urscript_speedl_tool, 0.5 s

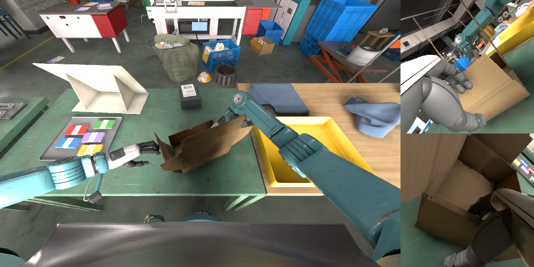R 92 557 360, 8 99 -10, -96 5 -26, 72, tips 15 3 124, 21 90 125, 4 90 125. L -185 460 219, 43 85 29, -71 52 -48, 49, tips 15 -16 124, 21 -78 125, 4 -82 125. Base. Head 0 54. Camera 1377, 0 81 58, 100 0 0

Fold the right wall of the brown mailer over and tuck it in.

speedl(in_tool([0.000, 0.000, 0.000, 0.00, 0.00, 0.00]), a=5) # right
rq_move(54) # right
set_thumb([0.000, 0.000, 0.000]) # right
set_index([0.000, 0.000, 0.000]) # right
set_middle([0.000, 0.000, 0.000]) # right
speedl(in_tool([0.019, -0.048, 0.032, -0.12, 0.07, 0.11]), a=5) # left
rq_move(131) # left
set_thumb([0.000, 0.000, 0.000]) # left
set_index([0.000, 0.000, 0.000]) # left
set_middle([0.000, 0.008, 0.000]) # left
set_base([0.000, 0.000, 0.000])
set_head([0.00, 0.00])
